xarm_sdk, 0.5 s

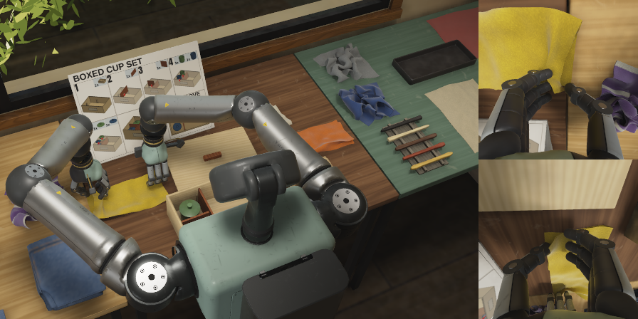R 590 63 28, -9 9 -99, -100 -1 9, 22, tips 0 -20 145, 23 18 146, 0 19 146, -23 19 147. L 602 253 30, 0 -6 -100, 12 99 -6, 20, tips 0 19 145, 23 -18 147, 0 -19 147, -23 -17 146. Base. Camera -522 378 1554, 55 -30 -78, -42 -91 5
right.set_servo_cartesian([590.4, 63.1, 28.3, 174.7, 5.1, -89.8])
right.set_gripper_position(147)
right.move_thumb(0.0, -20.3, 144.7)
right.move_index(23.0, 17.8, 146.1)
right.move_middle(0.0, 19.3, 146.2)
right.move_ring(-23.0, 19.3, 146.6)
left.set_servo_cartesian([602.2, 252.6, 30.4, -176.7, 0.3, 173.3])
left.set_gripper_position(137)
left.move_thumb(0.0, 19.2, 145.0)
left.move_index(23.0, -18.0, 146.6)
left.move_middle(0.0, -18.8, 146.6)
left.move_ring(-23.0, -17.2, 146.2)
base.move(0.0, 0.0, 0.0)

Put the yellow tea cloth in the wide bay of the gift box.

right.set_servo_cartesian([591.1, 63.2, 40.3, 174.7, 5.2, -89.8])
right.set_gripper_position(165)
right.move_thumb(0.0, -22.4, 144.5)
right.move_index(23.0, 20.1, 146.2)
right.move_middle(0.0, 20.8, 146.1)
right.move_ring(-23.0, 20.4, 146.6)
left.set_servo_cartesian([602.7, 252.1, 41.2, -176.7, 0.3, 173.3])
left.set_gripper_position(149)
left.move_thumb(0.0, 21.0, 144.9)
left.move_index(23.0, -18.9, 146.6)
left.move_middle(0.0, -19.4, 146.6)
left.move_ring(-23.0, -18.7, 146.2)
base.move(0.0, 0.2, 0.0)
